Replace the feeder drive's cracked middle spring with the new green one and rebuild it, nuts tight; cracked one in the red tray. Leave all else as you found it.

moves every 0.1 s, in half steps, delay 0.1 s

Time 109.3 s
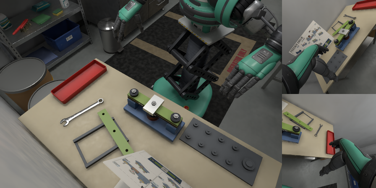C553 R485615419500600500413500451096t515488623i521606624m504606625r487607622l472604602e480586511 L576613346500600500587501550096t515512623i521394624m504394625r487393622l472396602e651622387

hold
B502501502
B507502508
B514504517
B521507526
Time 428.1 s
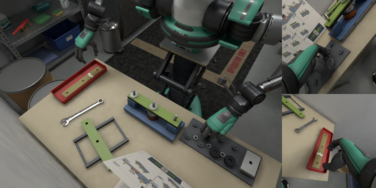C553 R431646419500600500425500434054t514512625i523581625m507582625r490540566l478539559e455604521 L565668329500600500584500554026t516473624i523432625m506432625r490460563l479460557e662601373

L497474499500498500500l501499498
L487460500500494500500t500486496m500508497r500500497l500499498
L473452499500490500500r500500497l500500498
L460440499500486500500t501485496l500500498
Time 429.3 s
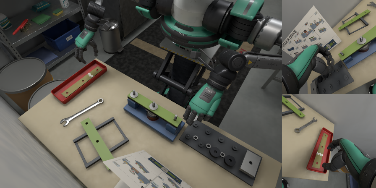C553 R431646419500600500425500434054t514512625i523581625m507582625r490540566l478539559e455604521 L538635329500600500564500577025t516473624i523433625m507433625r490458556l478458551e637593344

L467520500500494500500
L488516499
hold
hold
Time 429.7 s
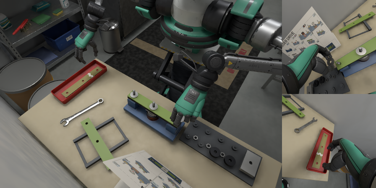C553 R431646419500600500425500434054t514512625i523581625m507582625r490540566l478539559e455604521 L531637329501600500561500579025t516473624i523433625m507433625r490458556l478458551e632593341

hold
hold
L499500503
L498502505
L497504508
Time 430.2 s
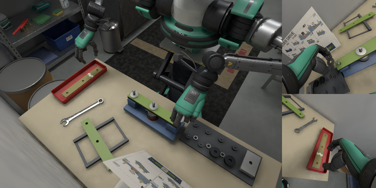C553 R431646419500600500425500434054t514512625i523581625m507582625r490540566l478539559e455604521 L531637329500600500561500579025t516473624i523433625m507433625r490458556l478458551e632593341

L495504509
L495504509
L495502509
L495502509
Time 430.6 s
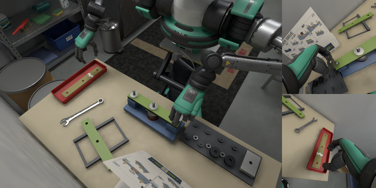C553 R431646419500600500425500434054t514512625i523581625m507582625r490540566l478539559e455604521 L530638331500600500561500579025t516473624i523433625m507433625r490458556l478458551e631593340

L495502509
L495504509
L497504508i500506499m499510496
L498504505
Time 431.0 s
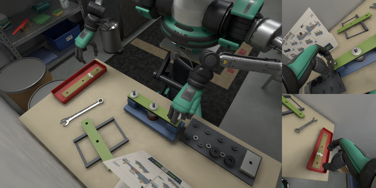C553 R431646419500600500425500434054t514512625i523581625m507582625r490540566l478539559e455604521 L529639332500600500561500579025t516473624i523433625m506433625r490458556l478458551e629593340

L499506503
hold
L500504500
hold
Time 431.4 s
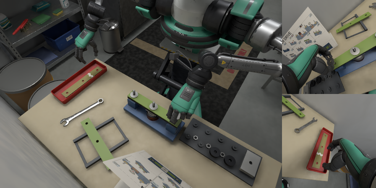C553 R431646419500600500425500434054t514512625i523581625m507582625r490540566l478539559e455604521 L529640333500600500561500579025t516473624i524433625m506433625r490458556l478458551e629593340

L500502500
L500500500
hold
hold
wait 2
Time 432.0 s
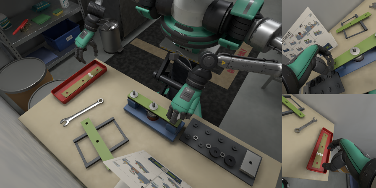C553 R431646419500600500425500434054t514512625i523581625m507582625r490540566l478539559e455604521 L529640333500600500561500579025t516473624i524433625m506433625r490458556l478458551e629593340

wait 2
L497500499
hold
L499500498
L503500496
hold
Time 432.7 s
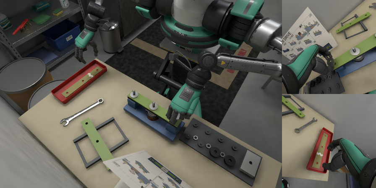C553 R431646419500600500425500434054t514512625i523581625m507582625r490540566l478539559e455604521 L529640333500600500561500579025t516473624i524433625m506433625r490458556l478458551e629593339

L504502500
hold
L504500503
L502500504
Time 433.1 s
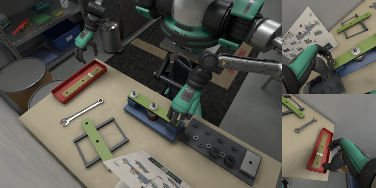C553 R431646419500600500425500434054t514512625i523581625m507582625r490540566l478539559e455604521 L529640333500600500561500579025t516473624i524433625m506433625r490458556l478458551e629593340

L500502504
L498502505
hold
L496500502
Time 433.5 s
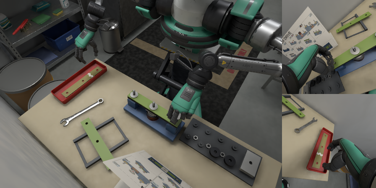C553 R431646419500600500425500434054t514512625i523581625m507582625r490540566l478539559e455604521 L529640333500600500561500579025t516473624i524433625m506433625r490458556l478458551e629593340

hold
L497500499
L496500497
L497500495
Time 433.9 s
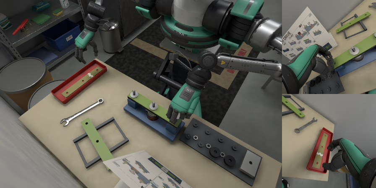C553 R431646419500600500425500434054t514512625i523581625m507582625r490540566l478539559e455604521 L529641333500600500561500579025t516473624i524434625m506433625r490458556l478458551e629593339

L497502495
L500502496
L502500499
hold
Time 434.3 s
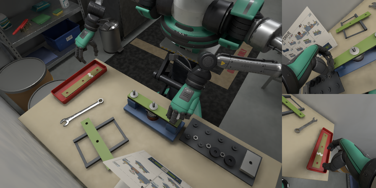C553 R431646419500600500425500434054t514512625i523581625m507582625r490540566l478539559e455604521 L529641333500600500561500579025t516474624i524434625m506434625r490458556l478458551e629594339

hold
hold
L501498497
L500496496
